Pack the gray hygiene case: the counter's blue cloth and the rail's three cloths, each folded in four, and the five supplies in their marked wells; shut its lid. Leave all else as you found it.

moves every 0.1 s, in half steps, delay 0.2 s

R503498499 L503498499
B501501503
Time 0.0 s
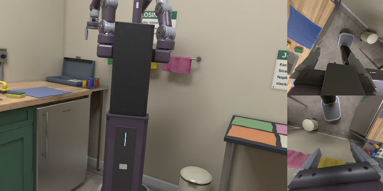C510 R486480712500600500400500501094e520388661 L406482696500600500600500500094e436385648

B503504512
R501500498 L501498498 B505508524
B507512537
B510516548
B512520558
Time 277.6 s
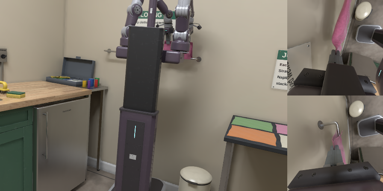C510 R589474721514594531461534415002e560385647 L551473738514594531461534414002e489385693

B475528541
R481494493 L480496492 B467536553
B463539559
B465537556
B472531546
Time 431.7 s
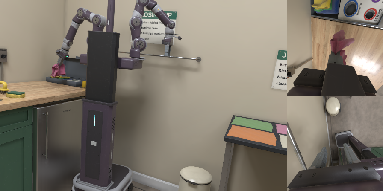C510 R548500708500600500470500405053e492404698 L316540763460590518582544463004e374431738

hold
hold
L496496512501500503500
L491494527
L486492545502500505500
L480492555503500506500
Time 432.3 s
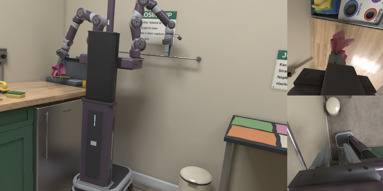C510 R548500708500600500470500405053e492404698 L315540765459589519581545463004e374431739

L477490562504500509500
L475490561504502509500
L476490560504502509500
L474490559504500509500
L473492560504500509500
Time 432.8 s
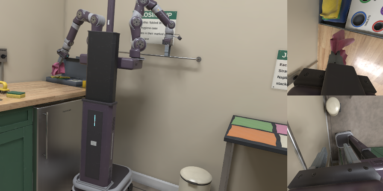C510 R548500709500600500470500405053e492404698 L310538779454586521578551464004e372434746

L473494560504500509500
L474494559504500509500
L472494558504500509500
L472494558504502509500
L472496558504502509500
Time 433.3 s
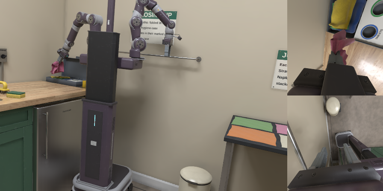C510 R548500709500600500470500405053e492404698 L303537795448582523575557466004e369438754

L470494557504500509500
L470496557504500509500
L470496559505500507500
L470498559505500507500
L470498559503502506500
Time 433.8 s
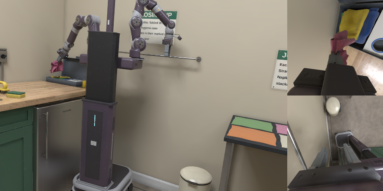C510 R548500709500600500470500405053e492404698 L295537810442577526571563468004e364444762

L470500559503502508500
L470502559503500508500
L470504559503500506500
L467506555503500506500
L465506554503500506500
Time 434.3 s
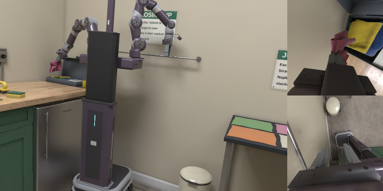C510 R548500709500600500470500405053e492404698 L287537825438574527567568469004e359451772

L462506548505500507500
L458508541505502507500
L456512538503502506500
L454516532502500505500
L460516524
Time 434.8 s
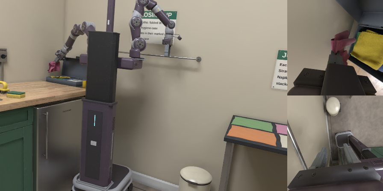C510 R548500709500600500470500405053e492404698 L277540838435570530564571471004e353462780

L469510516503500504500
L483504507
hold
hold
hold
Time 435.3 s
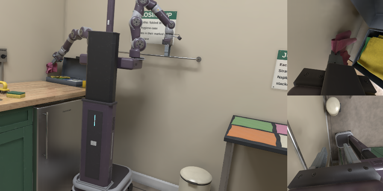C510 R548500709500600500470500405053e492404698 L269544844434568530562573472004e350470783

hold
hold
hold
L504496497
hold
